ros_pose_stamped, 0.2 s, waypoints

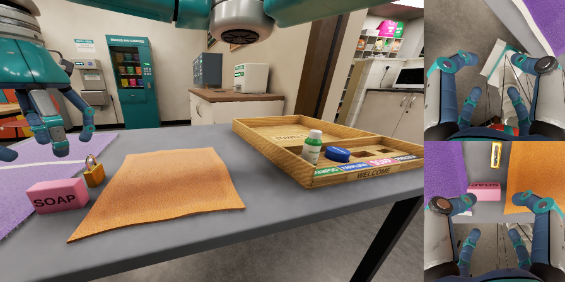R 453 49 123, -1 1 -100, -89 -45 1, 64, tips 0 -39 123, 39 0 123, 0 39 123, -39 0 123. L 367 320 171, 0 0 -100, 95 -31 0, 60, tips 0 37 123, 37 0 123, 0 -36 123, -37 0 123. Base. Camera 157 -48 204, 80 -48 -37, -52 -86 0
right_pose: {position: {x: 0.4530, y: 0.0490, z: 0.1226}, orientation: {x: -0.852, y: 0.524, z: 0.007, w: 0.001}}
right_gripper: {position: 0.0644}
right_thumb: {thumb_x: 0.0000, thumb_y: -0.0390, thumb_z: 0.1231}
right_index: {index_x: 0.0388, index_y: 0.0000, index_z: 0.1234}
right_middle: {middle_x: 0.0000, middle_y: 0.0387, middle_z: 0.1234}
right_ring: {ring_x: -0.0388, ring_y: 0.0000, ring_z: 0.1234}
left_pose: {position: {x: 0.3667, y: 0.3200, z: 0.1706}, orientation: {x: 0.809, y: 0.587, z: 0.001, w: 0.000}}
left_gripper: {position: 0.0600}
left_thumb: {thumb_x: 0.0000, thumb_y: 0.0369, thumb_z: 0.1232}
left_index: {index_x: 0.0367, index_y: 0.0000, index_z: 0.1234}
left_middle: {middle_x: 0.0000, middle_y: -0.0365, middle_z: 0.1230}
left_ring: {ring_x: -0.0365, ring_y: 0.0000, ring_z: 0.1231}
base: {forward: 0.0000, left: 0.0000, turn_left: 0.000}

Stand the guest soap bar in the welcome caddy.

right_pose: {position: {x: 0.4565, y: 0.0533, z: 0.1101}, orientation: {x: -0.852, y: 0.524, z: 0.007, w: 0.001}}
right_gripper: {position: 0.0620}
right_thumb: {thumb_x: 0.0000, thumb_y: -0.0370, thumb_z: 0.1231}
right_index: {index_x: 0.0368, index_y: 0.0000, index_z: 0.1234}
right_middle: {middle_x: 0.0000, middle_y: 0.0367, middle_z: 0.1234}
right_ring: {ring_x: -0.0368, ring_y: 0.0000, ring_z: 0.1234}
left_pose: {position: {x: 0.3675, y: 0.3199, z: 0.1703}, orientation: {x: 0.809, y: 0.587, z: 0.001, w: 0.000}}
left_gripper: {position: 0.0597}
left_thumb: {thumb_x: 0.0000, thumb_y: 0.0376, thumb_z: 0.1232}
left_middle: {middle_x: 0.0000, middle_y: -0.0363, middle_z: 0.1229}
left_ring: {ring_x: -0.0363, ring_y: 0.0000, ring_z: 0.1230}
base: {forward: -0.0024, left: -0.0005, turn_left: 0.009}
